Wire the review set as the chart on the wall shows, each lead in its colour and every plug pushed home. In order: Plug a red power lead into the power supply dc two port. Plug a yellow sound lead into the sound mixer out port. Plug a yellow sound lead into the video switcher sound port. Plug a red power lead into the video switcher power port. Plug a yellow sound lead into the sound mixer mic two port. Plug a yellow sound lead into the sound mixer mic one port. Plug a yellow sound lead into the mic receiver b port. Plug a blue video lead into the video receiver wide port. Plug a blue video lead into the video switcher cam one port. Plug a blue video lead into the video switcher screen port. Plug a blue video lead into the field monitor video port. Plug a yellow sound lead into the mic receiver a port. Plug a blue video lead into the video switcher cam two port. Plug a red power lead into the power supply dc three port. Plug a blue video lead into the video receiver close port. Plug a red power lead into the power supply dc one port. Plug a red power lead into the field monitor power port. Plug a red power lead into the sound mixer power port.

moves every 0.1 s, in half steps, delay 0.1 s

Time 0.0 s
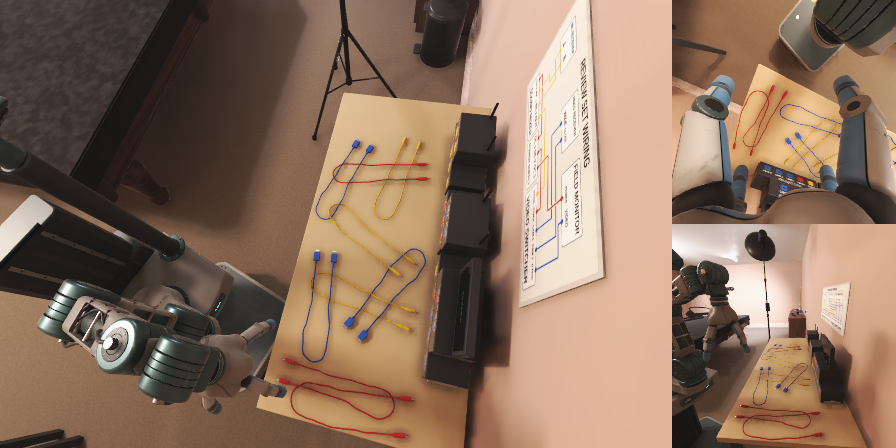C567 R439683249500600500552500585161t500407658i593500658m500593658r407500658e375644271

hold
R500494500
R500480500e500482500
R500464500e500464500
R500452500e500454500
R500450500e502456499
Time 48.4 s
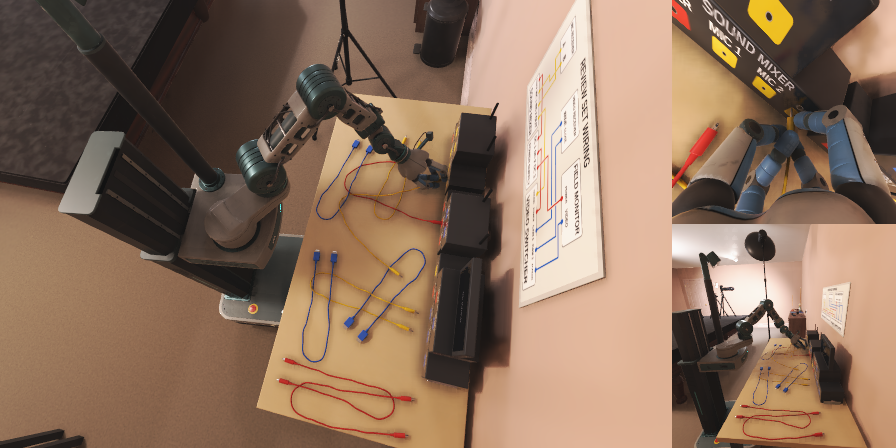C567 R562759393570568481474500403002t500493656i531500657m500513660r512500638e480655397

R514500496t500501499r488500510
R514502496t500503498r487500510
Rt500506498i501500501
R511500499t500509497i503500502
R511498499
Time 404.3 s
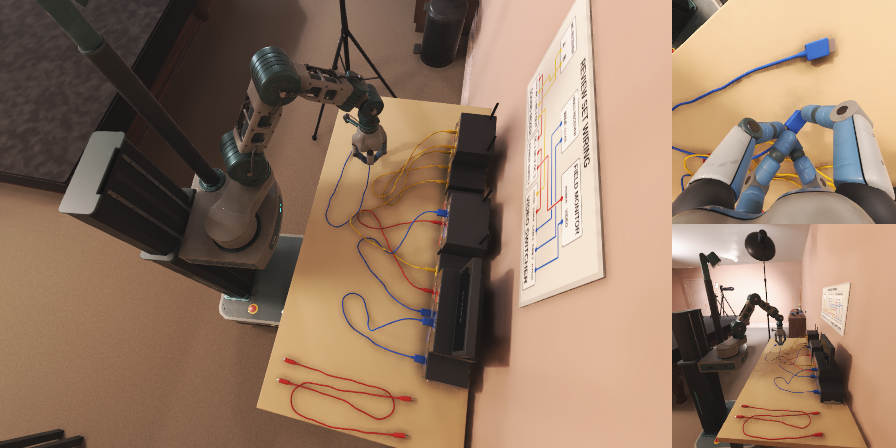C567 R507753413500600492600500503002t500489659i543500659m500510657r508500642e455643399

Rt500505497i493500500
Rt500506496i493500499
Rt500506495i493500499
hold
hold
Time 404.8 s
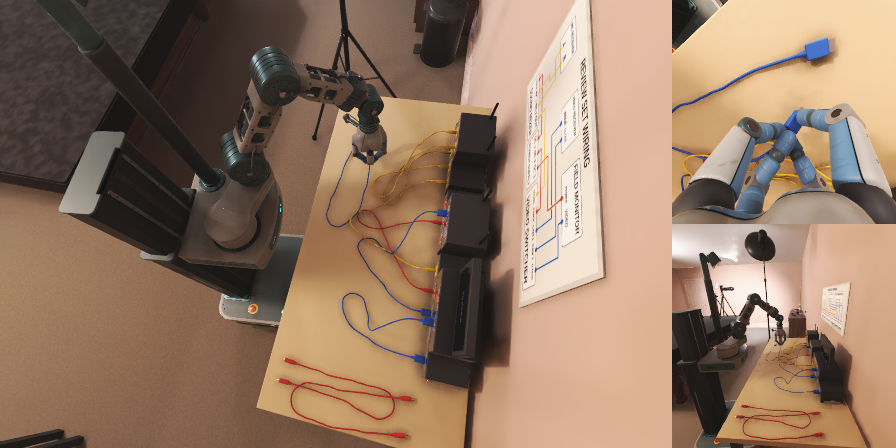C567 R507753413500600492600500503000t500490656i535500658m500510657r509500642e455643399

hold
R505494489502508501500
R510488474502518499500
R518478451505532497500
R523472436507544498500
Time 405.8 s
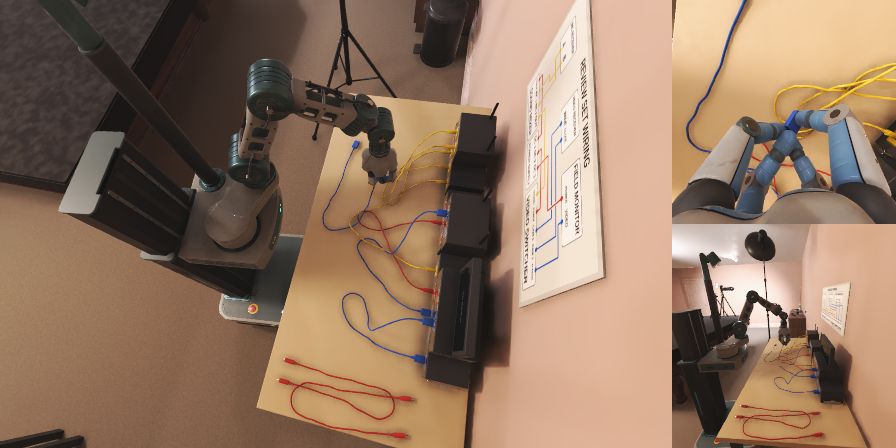C567 R514743383502600500578499437000t500490656i534500658m500509657r509500642e453637382

R485488385504570495500
R481494386504568495500
R479496388504564493500
R473496392502560492500
R471498398500554494500
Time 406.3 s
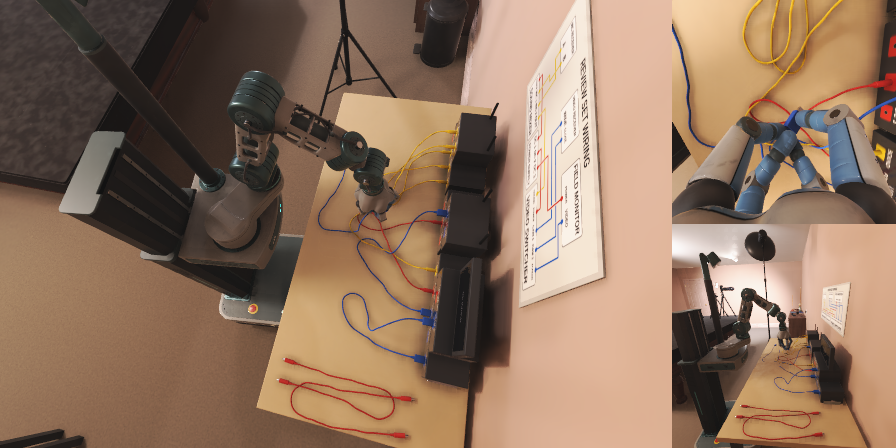C567 R509741353508600501528499404000t500490656i534500658m500509657r509500642e448634371

R467500405500546494500
R466502409498540491500
R463504412496538491500e481498486
R464506415496536491500e486502485
R464506417498536491500
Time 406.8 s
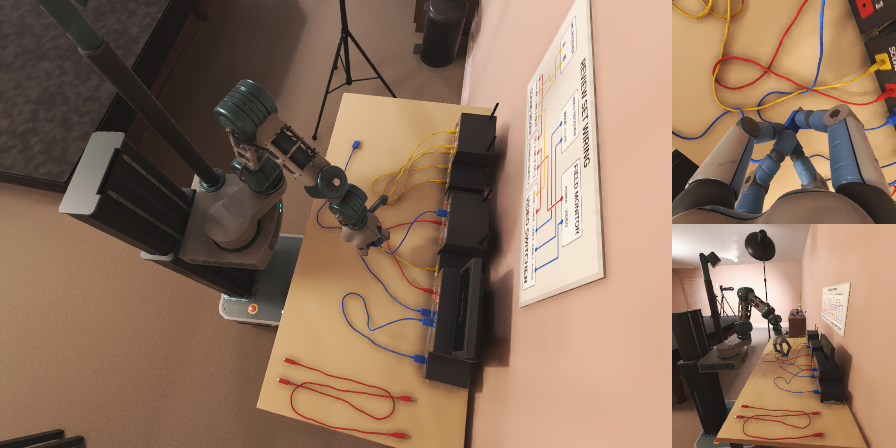C567 R500742329516599496490497401000t500490656i534500658m500509657r509500642e444633366

R465504413499536489500
R465504413499534489500
R467504413497530489500
R471506412497524489500
R476508410497518489500
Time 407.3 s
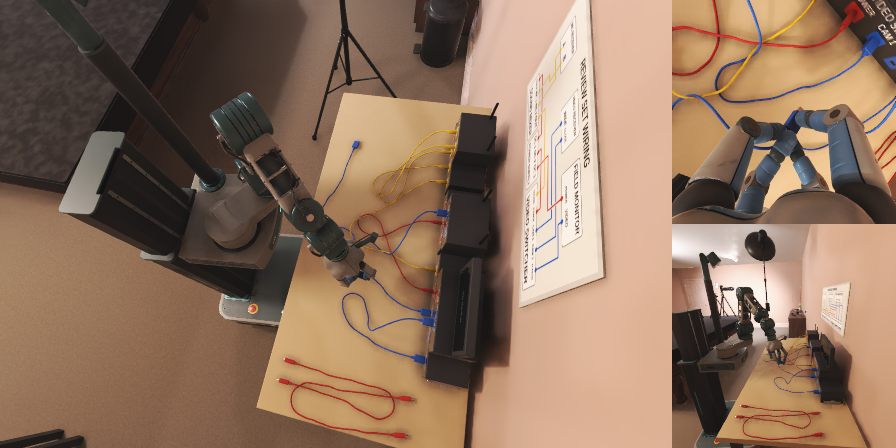C567 R492743306523597489462499407000t500490656i534500658m500509657r509500642e444633357

R481508407495510488500
R483508408495506488500
R485508408493504488500
R488506407493504488500
R487508409493502488500
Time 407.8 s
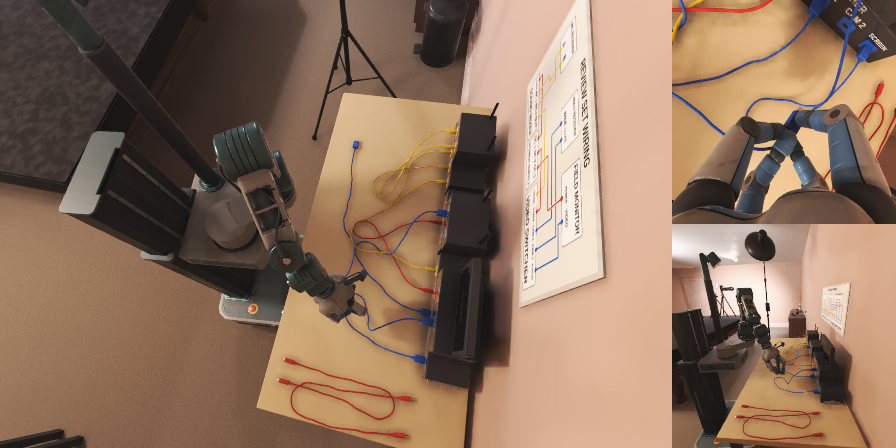C567 R488745282533593483456499410000t500490656i534500658m500509657r509500642e446636341

R489508409493502488500
R495510415494500486500e495524432
R510512424494496486500e496530434
R527514435496492486500e502532436
R543516444496488486500
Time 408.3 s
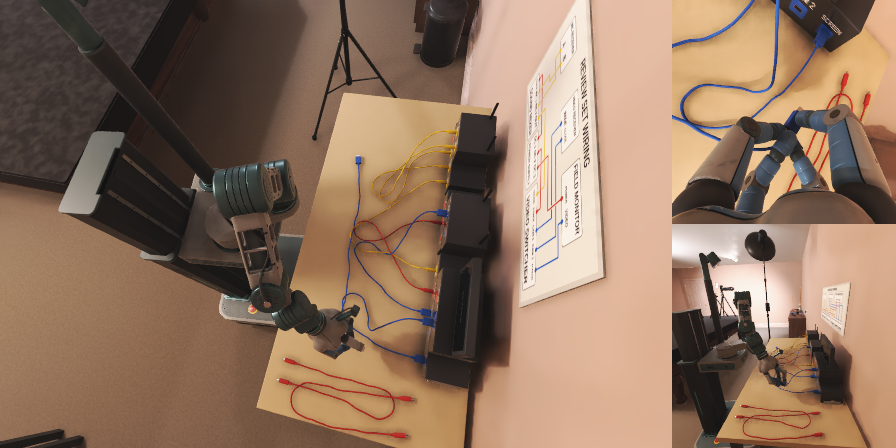C567 R490748261544588480458501409000t500490656i534500658m500509657r509500642e446642323

R557518454494486486500
R566520461492484485500
R563518468494484486500
R556514473495486488500
R541510481496490491500
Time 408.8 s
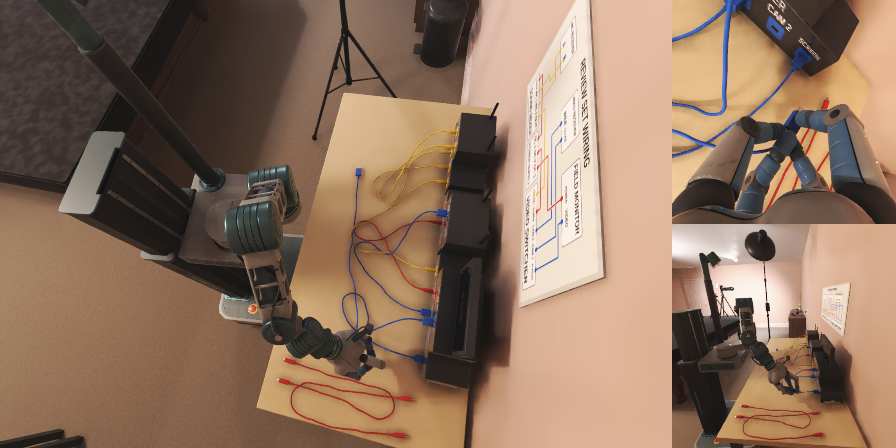C567 R505752250556581483470500404000t500490656i534500658m500509657r509500642e450651309

R526506489496494493500
R512504495
R504500499
hold
hold
R507500506501498498500
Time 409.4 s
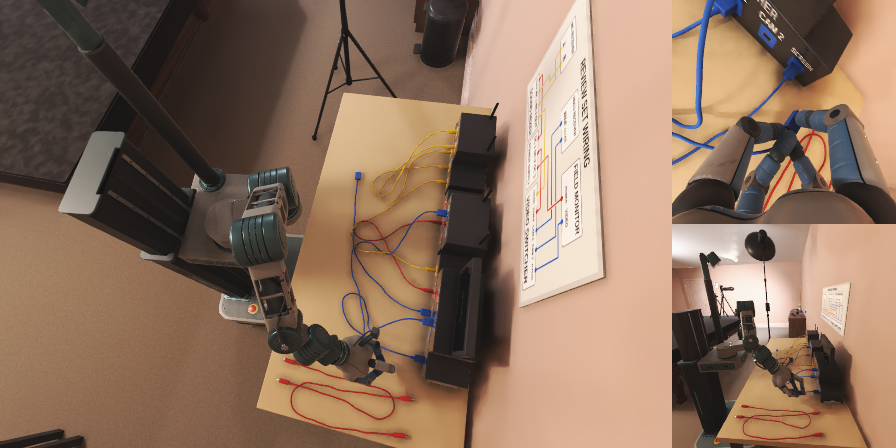C567 R509753249559579483473500404000t500490656i534500658m500509657r509500642e451653306

R513500512501496498500
R523502521499494498500
R531504528499492496500
R536504533498492493500
R534506533497492495500
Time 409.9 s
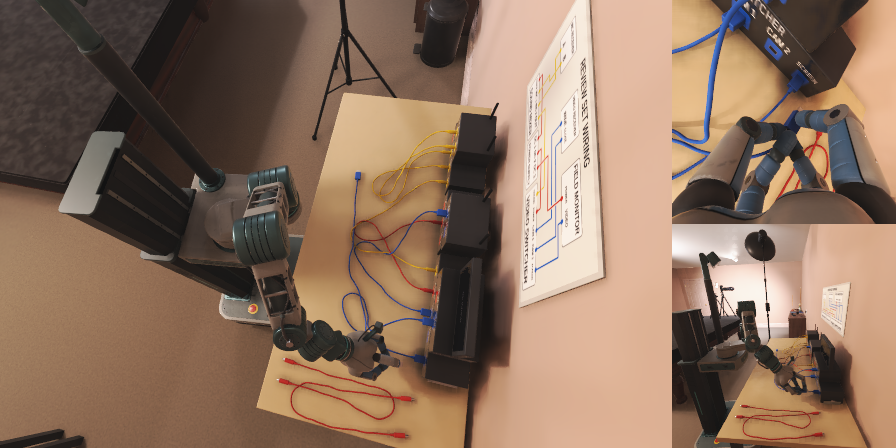C567 R514754254562577486478500403000t500490656i534500658m500509657r509500642e453654307

R530506532497494495500
R526508531497498497500
R523508530497500497500
R522510531497502497500
R521510529497502497500
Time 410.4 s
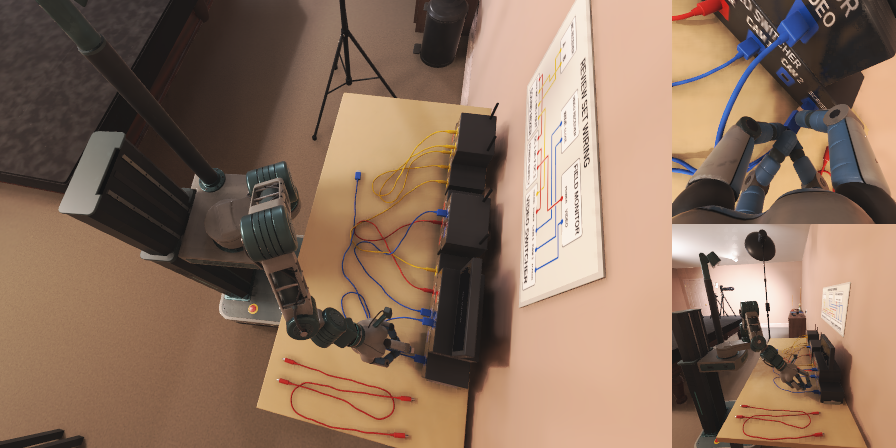C567 R522755262565575486481498402000t500490656i534500658m500509657r509500642e456655311

R519512526496500499500
R517512526496500499500
R516514523e508508517
R513514520
R511512518
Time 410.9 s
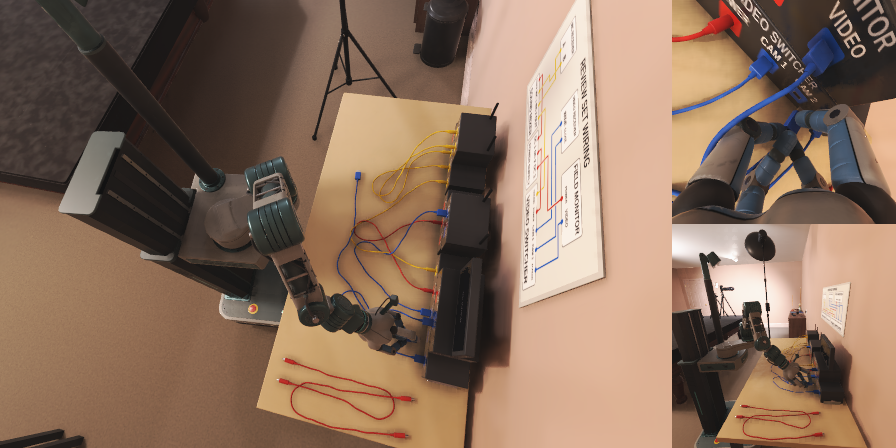C567 R526759268566573483480496402000t500490656i534500658m500509657r509500642e459656315

R509508511
R506506508
R503504505
hold
hold
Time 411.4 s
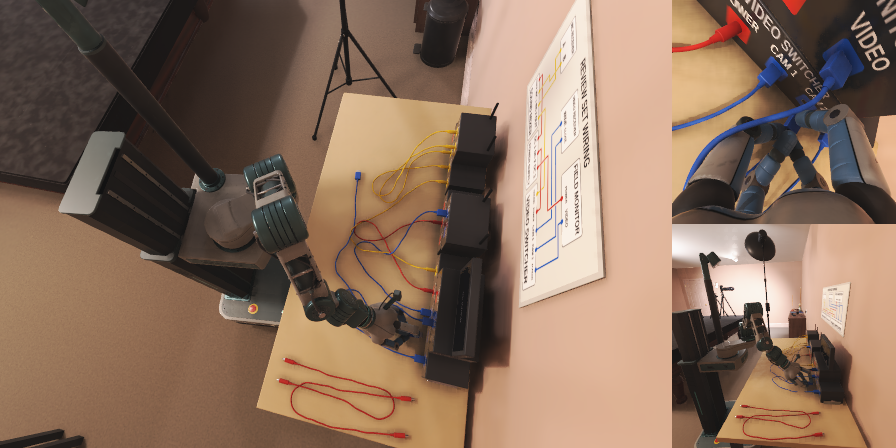C567 R528761271566573483480496402000t500490656i534500658m500509657r509500642e460657315

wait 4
R502500499
R504500499498502499500
R509500498496502501500
R511498499494500500500
R511500499494500500500
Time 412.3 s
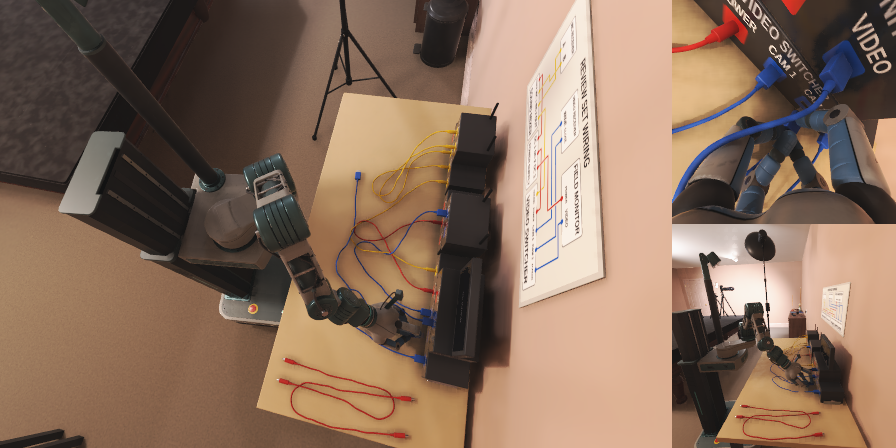C567 R530761270566573481479493402000t500490656i534500658m500509657r509500642e461657316

R508500500
hold
hold
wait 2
R502500501499502502500
R504500499
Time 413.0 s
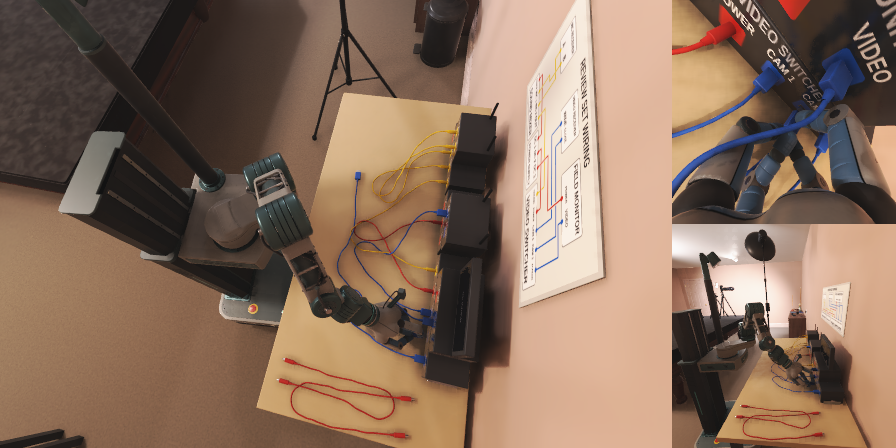C567 R531761270566573480479492403000t500490656i534500658m500509657r509500642e462657317

R506500500
R505502497
hold
hold
R502502499t500501501i495500499m500493496
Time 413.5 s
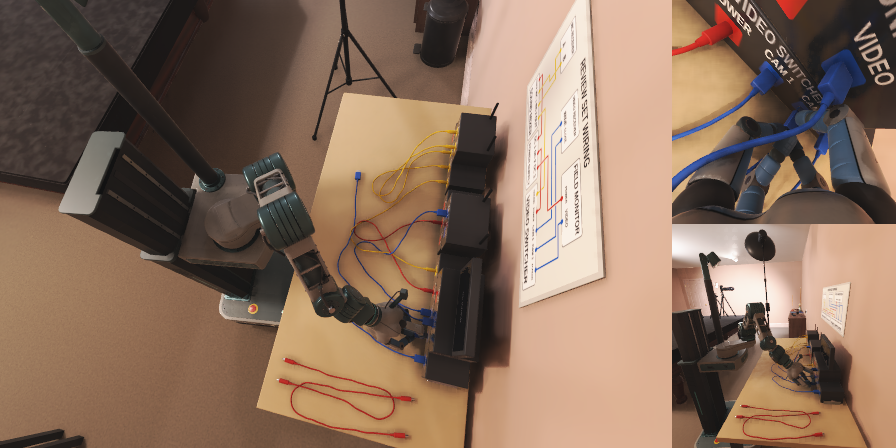C567 R532761270565573479479491403000t500490656i534500658m500509657r509500642e463657317

Rt500505500m500492495
R505502497t500505500i495500499
Rt500505500i495500499
R504500499
Rt500503498i496500500
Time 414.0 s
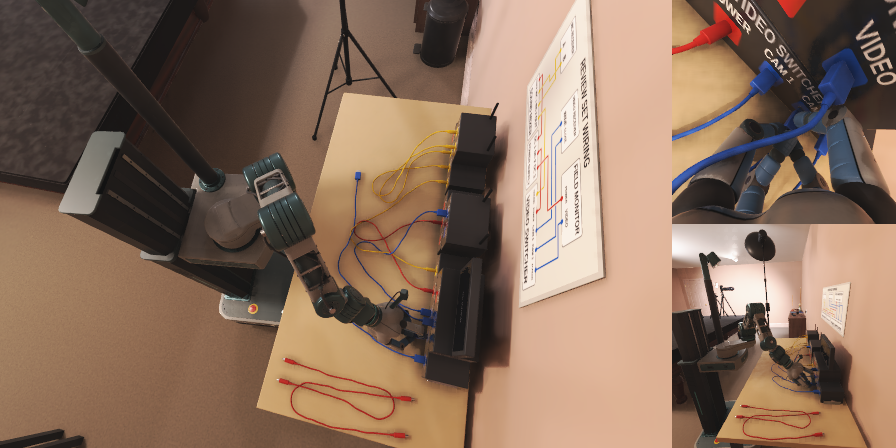C567 R532761270565573479479491403000t500491659i531500657m500510657r509500642e463658317

hold
hold
R504500499501500496500t500499499i500500499m500494497
R502500499502498492500t500499498m500491495
R502498499503498488500i501500498m500488494
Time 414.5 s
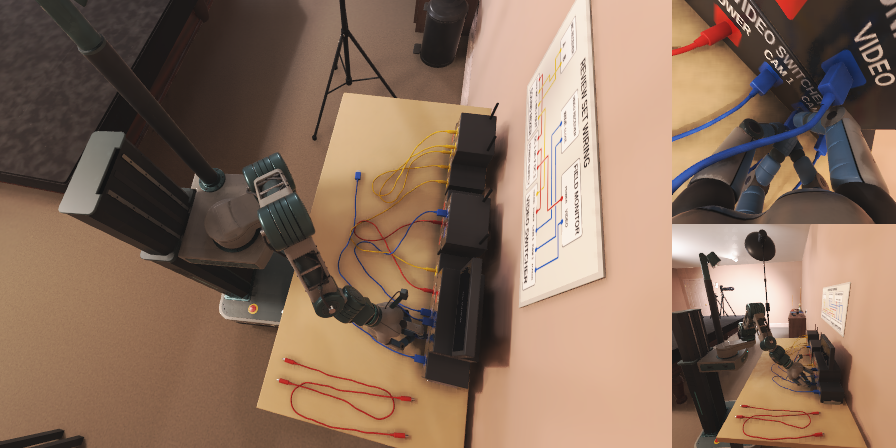C567 R532761270566572480479492403000t500490658i531500658m500509656r509500642e462658316

R502496499503498488500m500488494
Rt500502499i500500499m500487493
Rt500505500i500500501m500487492
hold
hold
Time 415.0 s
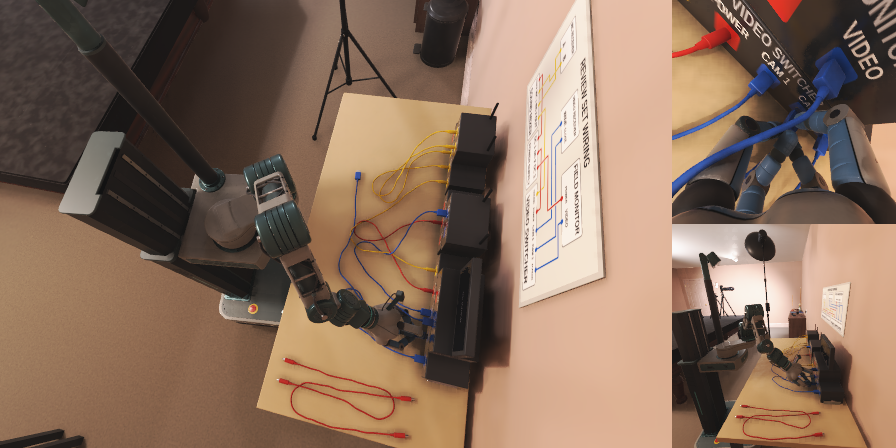C567 R532761270570569482479495402000t500489658i531500657m500507656r510500641e461659313

Rt500502499m500497498
R509500498t500503498m500496497
R512500495t500503497m500494496
R516498496t500504497m500492495
R520496497m500490494
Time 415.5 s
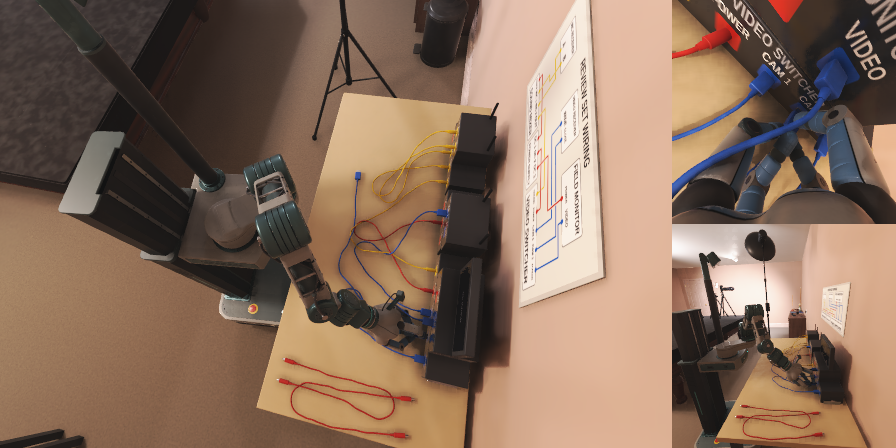C567 R532761270570569482479495402000t500490657i531500657m500507655r510500641e462660313

R524496497t500505498m500489493
R524496497
R520498495
R518498497
R520500497
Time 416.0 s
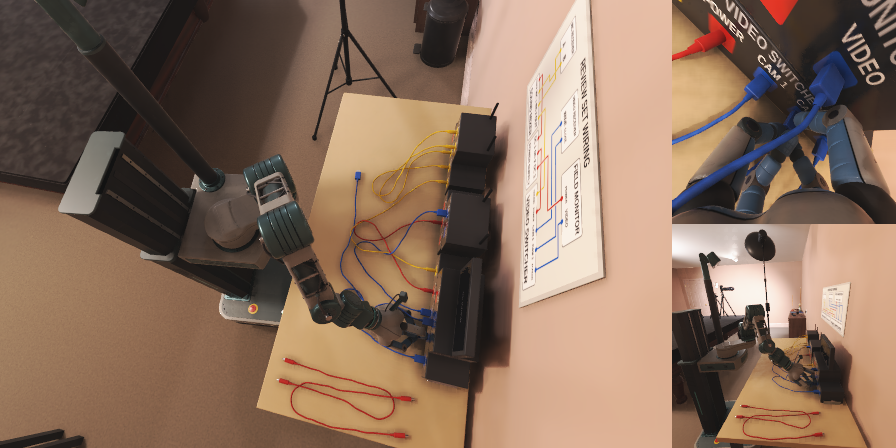C567 R534761269570569482479495402000t500490657i531500657m500507655r510500640e463660313

R521500498t500500501m500497500
R523498500t500500502m500496500
R525498501m500494499
Rm500493499
R525498499m500492497
Rt500501499m500491496
hold
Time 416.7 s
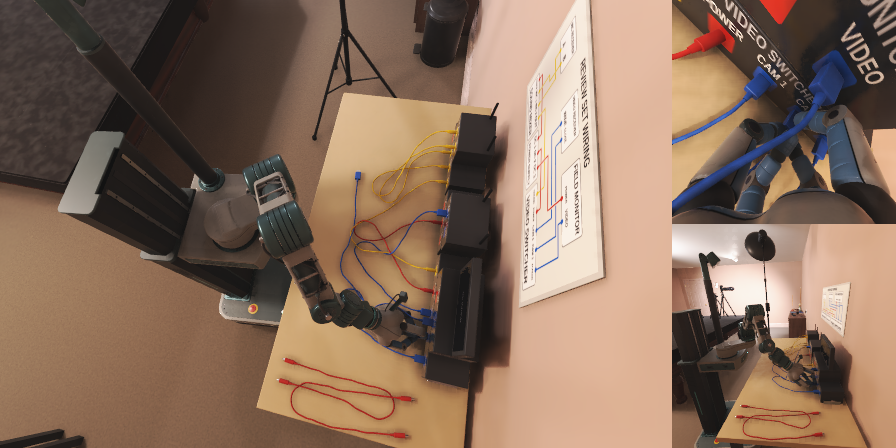C567 R534761269570569482479495402000t500490658i531500657m500506656r510500641e463660313

R525498501
R513498504
R504498507
R502500507
Rm500500498
Rt500503498m500503499
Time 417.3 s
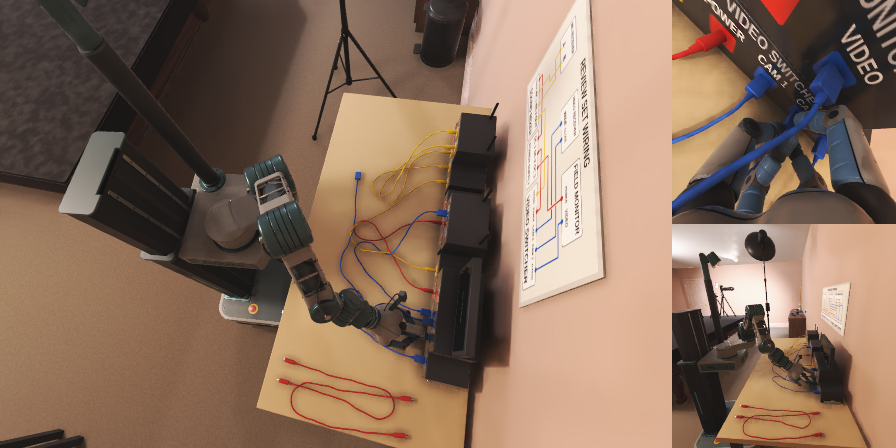C567 R534761270570569481479495402000t500489658i531500657m500506657r510500641e462659313

Rt500504497m500504499
Rm500499498
Rt500497499m500503499r495500504
R502498501t500491499m500507500r492500505
Rt500491498r489500507
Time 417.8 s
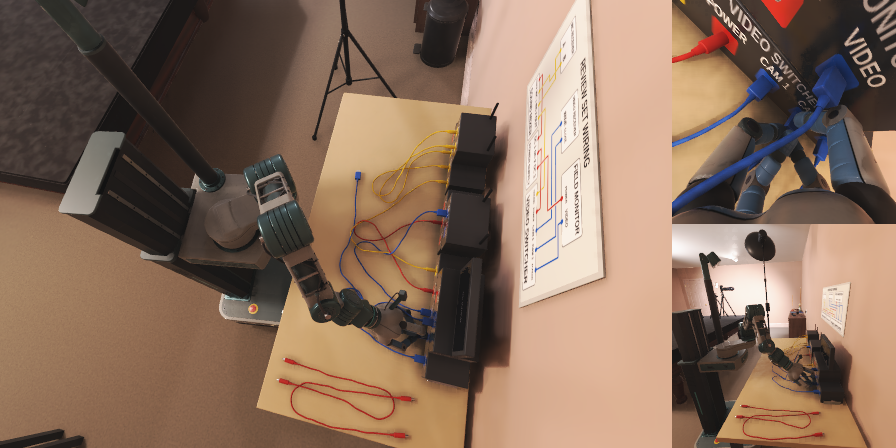C567 R534761270571568482479495402003t500490656i531500657m500511655r509500641e462659314

Rt500491498m500507500r489500507
Rt500490502m500507499r492500505
Rt500494503m500506500r497500503
Rt500498503r502500501
Rm500501501r507500498
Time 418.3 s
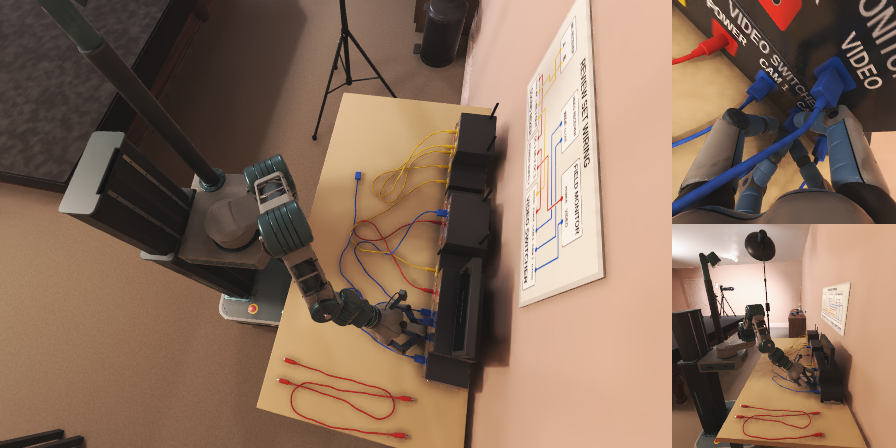C567 R534760270571568482480495402027t500476657i531500657m500521655r503500646e462659314

Rr508500496
Rr509500494
Rr502500498
Rt500501500m500500501r498500500
Rr496500502
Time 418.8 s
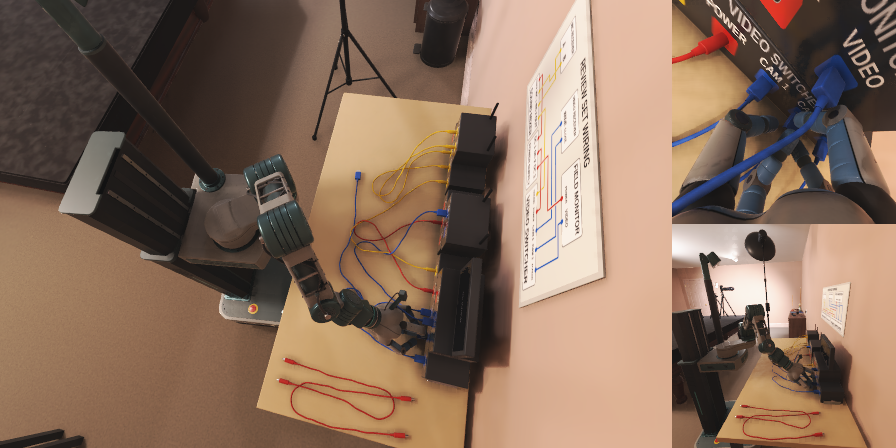C567 R534761270571568482479495402026t500477658i531500657m500522656r511500641e462659313

Rm500500501r497500501
R498498501m500500501r498500501
R494496500
R485490500
R478484498
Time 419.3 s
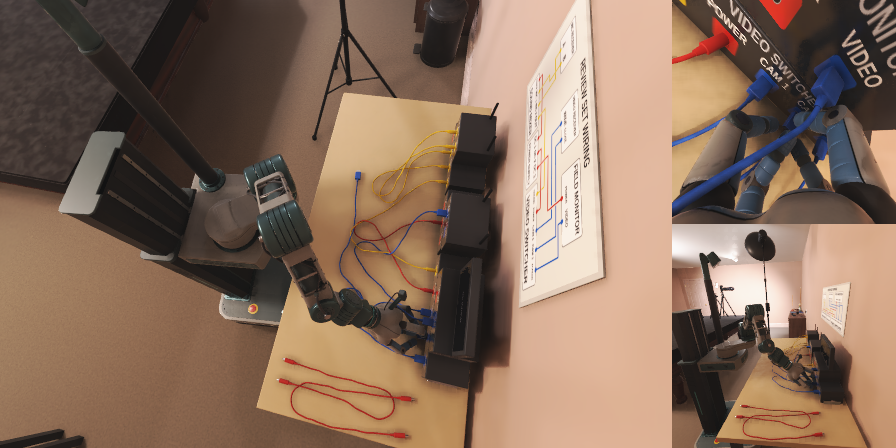C567 R533760270571568482479495402026t500478658i531500657m500522657r508500643e461658314

R469476493499498502500
R458470486501498504500
R445466474503494511500
R434462462503488518500
R427460450505480524500
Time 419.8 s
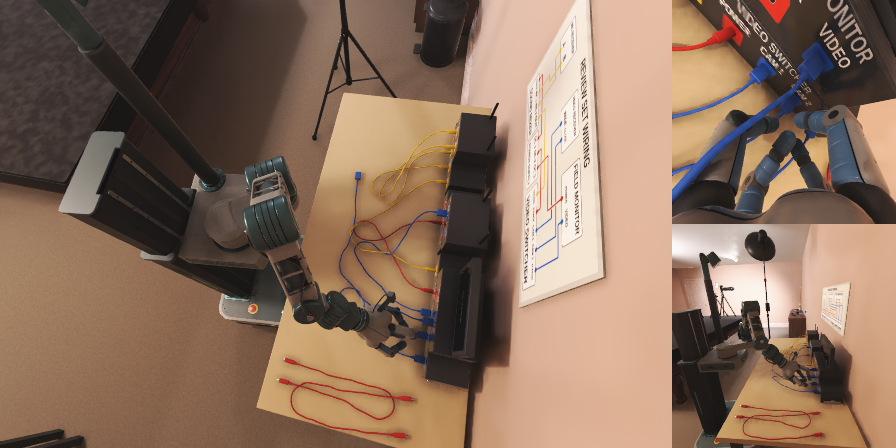C567 R522753266567572484483495402026t500478658i531500657m500522657r507500643e454652314

R423462444506472529500
R422470446499464531500e482498470
R426476455492456529500
R432484470481446524500
R437494480474436519500
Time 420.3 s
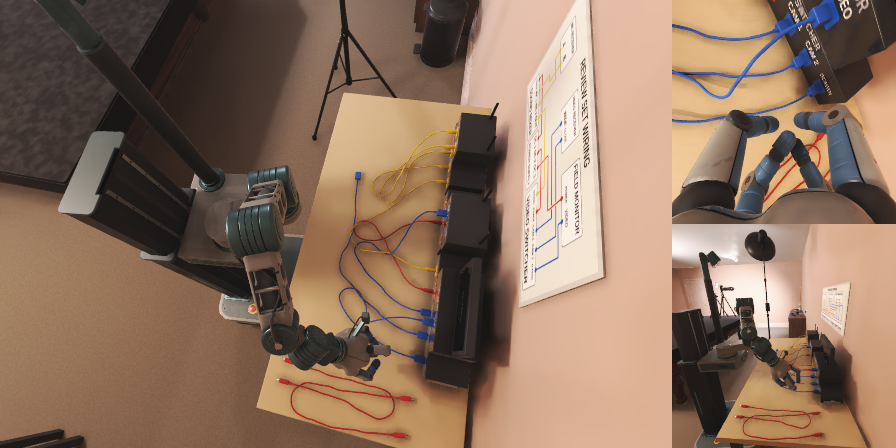C567 R502745255550587500515491402026t500478658i531500657m500522657r507500643e449650308

R443498488468430518500
R448498493466426515500
R447498495466424515500
R447498495468424516500
R447498495471424514500
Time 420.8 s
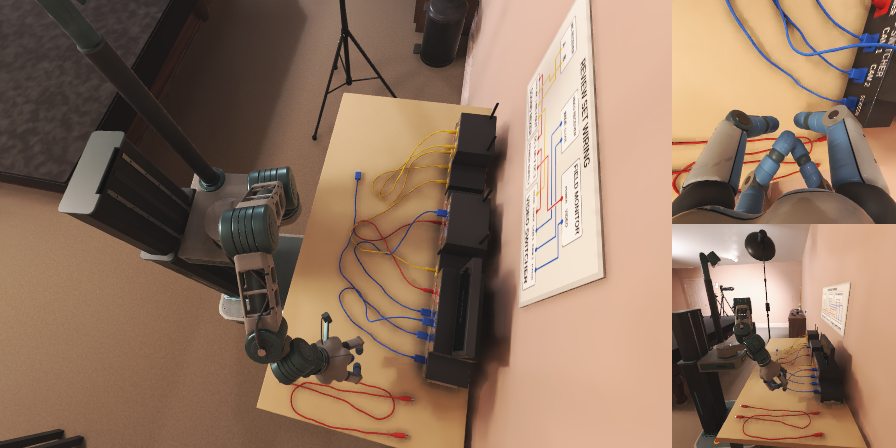C567 R486744252536593502573473437026t500478658i531500657m500522657r507500643e447649310

R447498495473422515500
R447500495477422516500
R447500495477422516500e494510513
R449500496479420515500
R447502495481420515500
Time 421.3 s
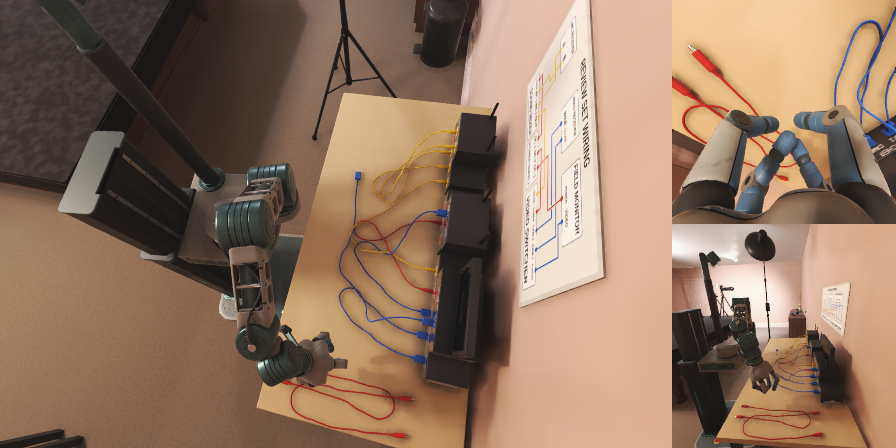C567 R472744251523597501597477507026t500478658i531500657m500522657r507500643e444650313

R447506495485420516500
R449512496487418517500
R449516496489418516500
R447520495489420516500
R451520496492426514500
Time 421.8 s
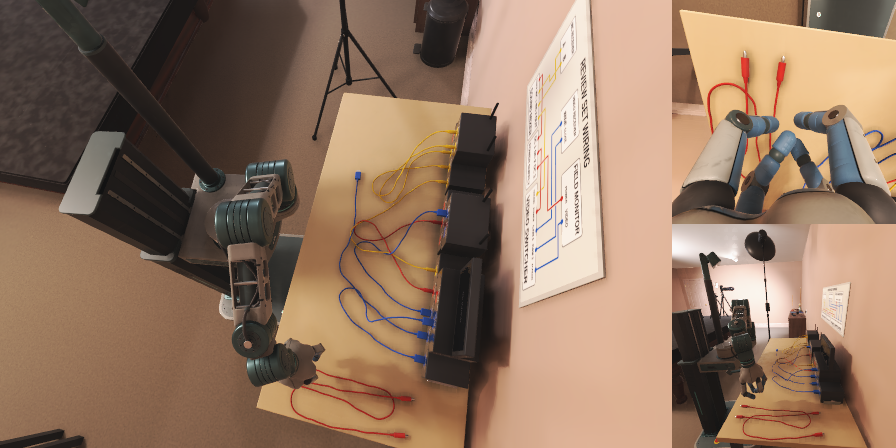C567 R458747249510599501568493573026t500478658i531500657m500522657r507500643e443652314

R459520496496436513500e499516502
R470516497497452510500e498514499
R480512498498466508500e499512502
R488504499498482506500
hold
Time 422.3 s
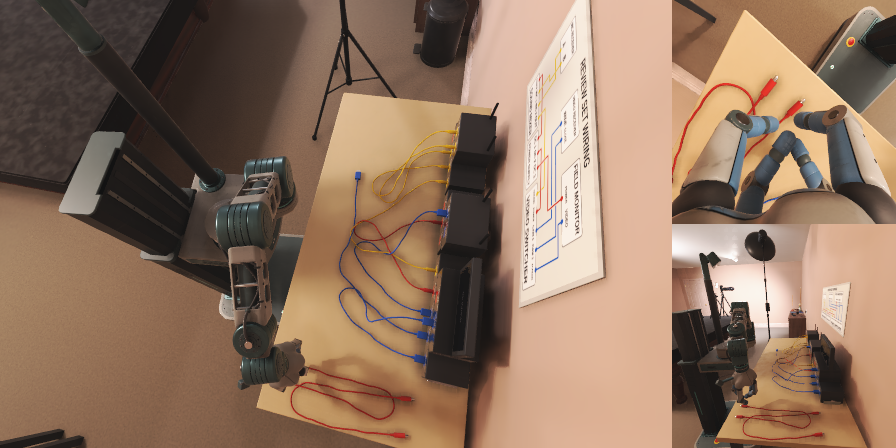C567 R449751249501600500528500596026t500478658i531500657m500522657r507500643e443655314

R500500500500498500500
hold
R500500500
Rt500504500i506500500m500496500
Rt500506500i510500500m500494500
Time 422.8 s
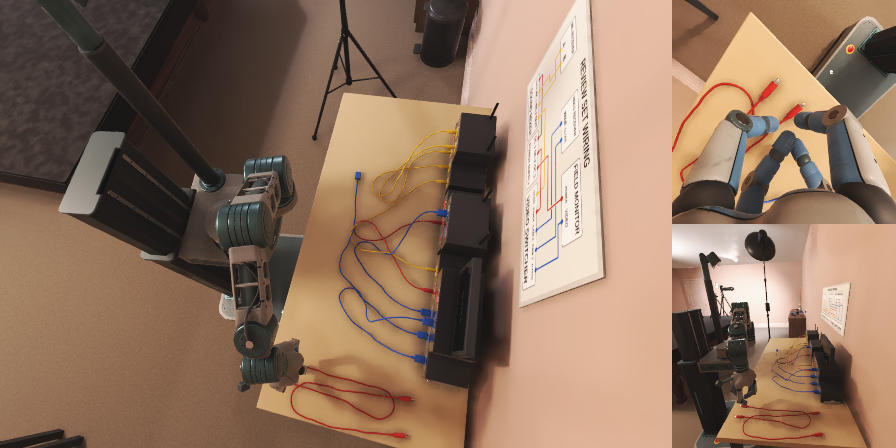C567 R448751249501600500527500596025t500478658i531500657m500522657r507500643e443655314

Ri510500500
Ri510500500
Ri506500500
Rt500501500m500499500
hold
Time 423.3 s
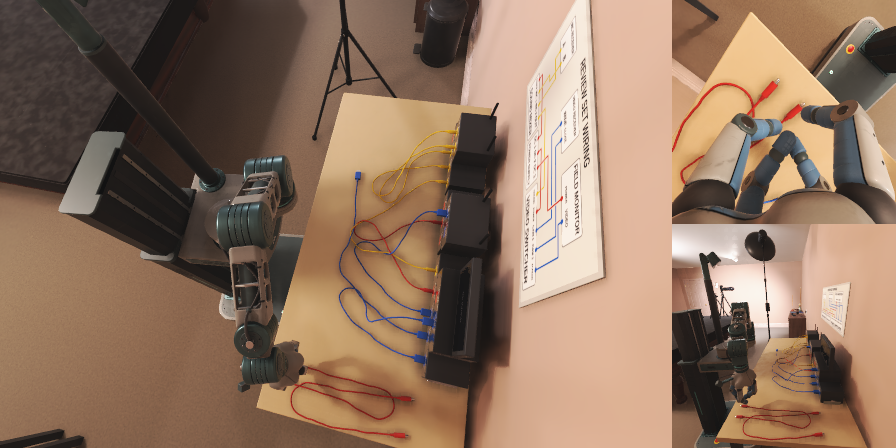C567 R448751249501600500527500596014t500484658i545500657m500516657r507500643e443655314

hold
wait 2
R501516502500502500500
R501530502500504500500
R501538502
R501534502499502502500
